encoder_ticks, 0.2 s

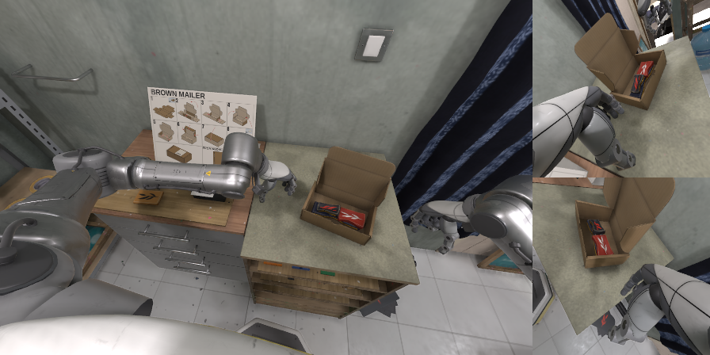R joints 13 54 -18 127 57 -91 13, 487 -345 976, -30 -17 -94, 80 50 -34, 42, tips 12 11 134, 16 91 135, 7 47 80, -11 43 71. L joints 44 51 -64 131 40 -67 40, 513 90 987, -5 5 -100, -68 73 7, 75, tips 11 -5 134, 25 -97 136, 7 -97 136, -12 -98 131. Torso joints 845. Base. Head 15 50. Camera 130 19 1539, 62 17 -77, 26 -97 0
2200,2667,1840,3489,2691,1016,2201,42,12,11,134,16,91,135,7,47,80,-11,43,71,2549,2626,1316,3533,2504,1288,2499,75,11,-5,134,25,-97,136,7,-97,136,-12,-98,131,845,0,0,2048,2219,2617

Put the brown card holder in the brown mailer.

2201,2667,1839,3489,2691,1016,2201,43,12,10,134,17,91,136,7,47,80,-11,43,71,2500,2706,1352,3572,2499,1292,2535,75,11,-5,134,25,-97,136,7,-97,136,-12,-98,131,845,0,0,2048,2218,2617
